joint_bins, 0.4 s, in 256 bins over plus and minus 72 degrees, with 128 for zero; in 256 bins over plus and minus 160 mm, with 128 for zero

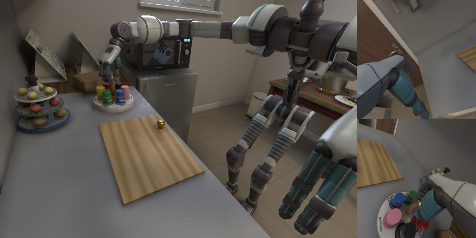R joints 88 78 -64 86 98 -54 -23, 728 -585 964, -1 0 -100, 90 43 -1, 13, tips 21 39 152, 30 73 154, 5 72 154. L joints 82 60 -42 115 56 -86 42, 721 318 1079, 0 0 -100, -100 0 0, 119, tips 22 14 152, 30 -130 154, 6 -130 154. Torso joints 454. Base. Camera 1030 312 1311, -56 -63 -53, -78 61 10

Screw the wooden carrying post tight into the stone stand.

137 131 117 144 81 128 210 0 128 128 128 128 128 128 128 128 128 129 128 128 128 128 127 128 255 128 128 128 128 128 128 128 128 128 126 128 128 128
